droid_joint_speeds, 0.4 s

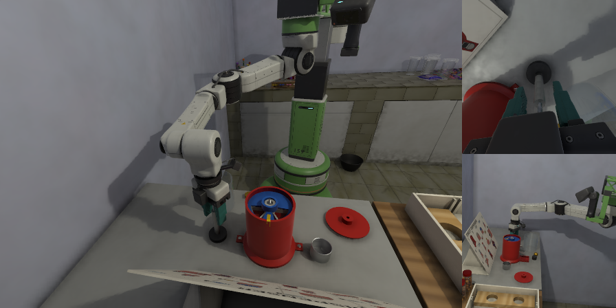R joints 30 84 -97 45 -89 81 -152, 973 -47 90, -1 0 -100, -23 -97 0, 44. Torso joints 407. Base. Camera 1300 225 536, -73 -45 -51, -48 87 -7

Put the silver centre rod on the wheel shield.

[-0.01, -0.02, -0.01, -0.02, -0.01, -0.02, -0.01, 0.54, 0.000, 0.000, 0.000, 0.000]
